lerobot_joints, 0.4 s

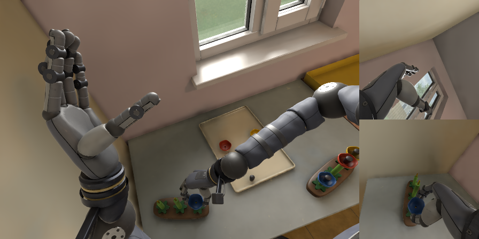R joints 55 17 -99 97 29 -41 70, 397 125 102, -21 27 -94, 79 62 0, 44, tips 16 16 124, 24 75 126, 6 75 125, -10 43 56, -22 42 51. L joints 13 13 6 138 100 -16 28, 401 171 682, 5 -80 60, -71 -45 -55, 96, tips 15 12 123, 21 -106 124, 4 -106 125, -13 -107 122, -28 -104 102. Torso joints 828. Camera 193 171 811, 59 -20 -78, -50 -85 -17
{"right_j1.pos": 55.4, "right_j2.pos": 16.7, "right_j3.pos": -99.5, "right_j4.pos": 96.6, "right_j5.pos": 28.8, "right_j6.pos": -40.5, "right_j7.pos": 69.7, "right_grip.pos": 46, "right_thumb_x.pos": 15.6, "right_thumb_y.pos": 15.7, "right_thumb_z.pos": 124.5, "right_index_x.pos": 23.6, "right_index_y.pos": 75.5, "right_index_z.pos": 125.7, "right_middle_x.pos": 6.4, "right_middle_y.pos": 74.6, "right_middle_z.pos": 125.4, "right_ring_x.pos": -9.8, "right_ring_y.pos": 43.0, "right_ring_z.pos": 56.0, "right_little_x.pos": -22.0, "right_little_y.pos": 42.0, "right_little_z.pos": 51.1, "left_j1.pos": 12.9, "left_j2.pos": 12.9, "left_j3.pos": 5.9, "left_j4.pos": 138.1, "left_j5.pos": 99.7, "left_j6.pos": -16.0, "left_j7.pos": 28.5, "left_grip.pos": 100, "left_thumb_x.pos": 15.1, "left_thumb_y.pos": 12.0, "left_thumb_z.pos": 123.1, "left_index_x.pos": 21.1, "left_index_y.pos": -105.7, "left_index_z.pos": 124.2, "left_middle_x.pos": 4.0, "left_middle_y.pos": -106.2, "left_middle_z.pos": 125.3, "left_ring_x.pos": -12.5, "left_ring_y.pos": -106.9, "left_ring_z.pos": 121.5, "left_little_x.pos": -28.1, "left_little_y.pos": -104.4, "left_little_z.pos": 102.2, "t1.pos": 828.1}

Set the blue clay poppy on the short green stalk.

{"right_j1.pos": 54.9, "right_j2.pos": 16.6, "right_j3.pos": -99.6, "right_j4.pos": 95.7, "right_j5.pos": 28.4, "right_j6.pos": -39.9, "right_j7.pos": 69.5, "right_grip.pos": 31, "right_thumb_x.pos": 15.6, "right_thumb_y.pos": 31.7, "right_thumb_z.pos": 121.4, "right_index_x.pos": 23.6, "right_index_y.pos": 66.5, "right_index_z.pos": 123.7, "right_middle_x.pos": 6.3, "right_middle_y.pos": 66.0, "right_middle_z.pos": 123.4, "right_ring_x.pos": -9.9, "right_ring_y.pos": 42.4, "right_ring_z.pos": 56.2, "right_little_x.pos": -21.3, "right_little_y.pos": 41.2, "right_little_z.pos": 50.7, "left_j1.pos": 12.9, "left_j2.pos": 12.9, "left_j3.pos": 5.9, "left_j4.pos": 138.1, "left_j5.pos": 99.7, "left_j6.pos": -16.0, "left_j7.pos": 28.5, "left_grip.pos": 100, "left_thumb_x.pos": 15.0, "left_thumb_y.pos": 12.0, "left_thumb_z.pos": 123.1, "left_index_x.pos": 21.1, "left_index_y.pos": -105.6, "left_index_z.pos": 124.2, "left_middle_x.pos": 4.0, "left_middle_y.pos": -106.2, "left_middle_z.pos": 125.3, "left_ring_x.pos": -12.6, "left_ring_y.pos": -106.9, "left_ring_z.pos": 121.5, "left_little_x.pos": -28.1, "left_little_y.pos": -104.4, "left_little_z.pos": 102.2, "t1.pos": 828.1}
